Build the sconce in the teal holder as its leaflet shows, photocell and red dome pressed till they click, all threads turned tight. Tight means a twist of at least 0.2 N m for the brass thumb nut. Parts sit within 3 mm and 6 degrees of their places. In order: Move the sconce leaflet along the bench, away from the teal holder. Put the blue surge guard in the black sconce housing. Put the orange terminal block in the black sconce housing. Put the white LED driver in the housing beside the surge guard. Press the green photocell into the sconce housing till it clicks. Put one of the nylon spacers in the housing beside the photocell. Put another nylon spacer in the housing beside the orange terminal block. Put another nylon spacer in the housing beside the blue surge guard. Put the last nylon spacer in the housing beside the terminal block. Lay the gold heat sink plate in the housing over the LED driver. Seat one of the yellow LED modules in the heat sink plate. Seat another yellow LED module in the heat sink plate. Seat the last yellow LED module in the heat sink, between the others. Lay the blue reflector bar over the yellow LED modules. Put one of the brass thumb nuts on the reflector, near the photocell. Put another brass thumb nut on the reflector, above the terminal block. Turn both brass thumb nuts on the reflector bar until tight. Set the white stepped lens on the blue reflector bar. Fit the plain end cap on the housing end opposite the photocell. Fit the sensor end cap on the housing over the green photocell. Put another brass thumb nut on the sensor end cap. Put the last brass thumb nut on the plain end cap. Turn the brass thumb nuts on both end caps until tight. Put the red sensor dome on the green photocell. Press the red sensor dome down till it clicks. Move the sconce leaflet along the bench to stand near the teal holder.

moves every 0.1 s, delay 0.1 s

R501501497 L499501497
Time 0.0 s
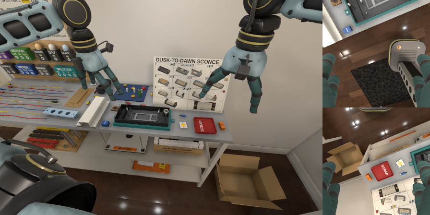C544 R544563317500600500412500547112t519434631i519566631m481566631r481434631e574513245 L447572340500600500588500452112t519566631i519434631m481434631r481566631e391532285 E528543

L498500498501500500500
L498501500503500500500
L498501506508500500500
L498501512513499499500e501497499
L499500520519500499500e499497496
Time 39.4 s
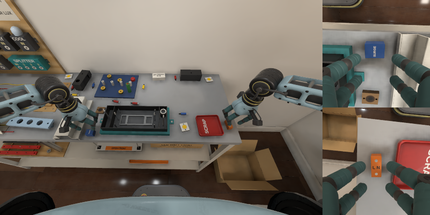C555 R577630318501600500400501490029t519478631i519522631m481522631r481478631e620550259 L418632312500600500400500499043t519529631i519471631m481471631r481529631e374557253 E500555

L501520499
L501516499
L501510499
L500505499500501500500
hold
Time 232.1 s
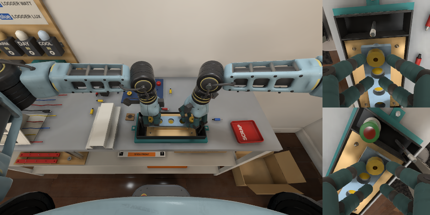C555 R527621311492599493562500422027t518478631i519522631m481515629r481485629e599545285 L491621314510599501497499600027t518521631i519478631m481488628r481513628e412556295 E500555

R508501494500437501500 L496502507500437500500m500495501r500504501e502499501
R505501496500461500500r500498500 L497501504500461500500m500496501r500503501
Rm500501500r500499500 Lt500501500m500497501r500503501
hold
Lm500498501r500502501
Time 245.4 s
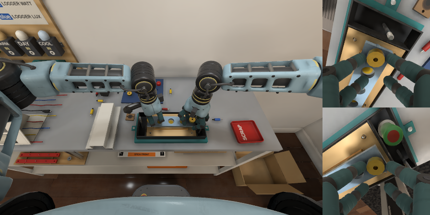C555 R528621309496599491591500458027t519479631i519522631m481520631r481480631e599546285 L490621316509600505452500588028t519522631i519478632m481480631r481520631e412555295 E500555

R502500498
Rm500501500 L499500500500495500500m500499500r500501500
hold
hold
hold
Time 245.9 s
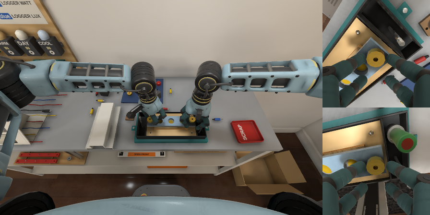C555 R529621309498599490598500481028t519478631i519522631m481521631r481479631e598546286 L490621317508599507433500574028t519522631i519478632m481478631r481522631e412554295 E500555

hold
R499500499500505500500t500505500i500495500m500496500r500505500 L500500497501506500500t500495500i500506500m500505500r500495500
R497500500500514500500 L501500496501515500500
R495500502500534500500t500502500m500496500e500497500 L502500493500535500500t500499500i500503499m500502500r500498500
R493499503501554500500t500505498i500492497m500493498r500507497e499496500 L503500491500555500500t500493497i500513495m500512496r500489496
R492499505501569500500t500512495i500480491m500483493r500517492e501497499 L502500489500569500500t500485493i500524489m500521490r500479490
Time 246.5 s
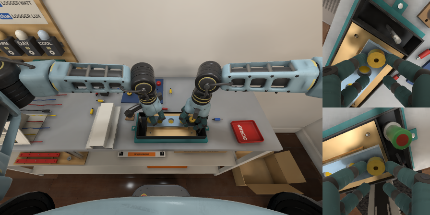C555 R528621309496599490591500458023t519480631i519519632m481517631r481483631e598546286 L490621315509599505453500588023t519520631i519481632m481482631r481518631e412554295 E500555

R492499507500574500500t500518492i500472486m500476488r500525487e501497499 L500500489500574500500t500483492i500526487m500523488r500477488
R494499508500576500500t500516493i500474487m500482490r500518490 L498499488500575500500t500483493i500526488m500516492r500484492
R496499510500576500500t500517494i500473488m500487494r500512494 L496499489500575500500t500484494i500525489m500511495r500489495
R499499510500576500500t500516494i500474488m500489495r500511495 L493499490500576500500
R501499509501571500500t500515495i500475489 L492499491500572500500
